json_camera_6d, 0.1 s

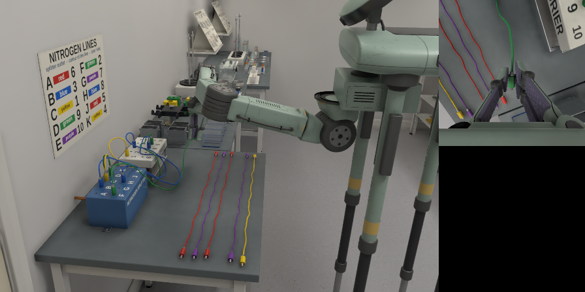R -89 -39 1560, -16 97 19, -86 -23 45, 12. Base. Camera 1443, 1 -92 -38
{"arm": {"position": [-0.089, -0.039, 1.560], "rotation": [-0.482, 0.091, -0.872, -0.861, -0.233, 0.452], "gripper": 0.012}, "base": [0.000, 0.000, 0.000]}

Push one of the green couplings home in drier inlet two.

{"arm": {"position": [-0.127, -0.054, 1.512], "rotation": [-0.524, -0.107, -0.845, -0.798, -0.285, 0.531], "gripper": 0.000}, "base": [0.000, 0.000, 0.000]}
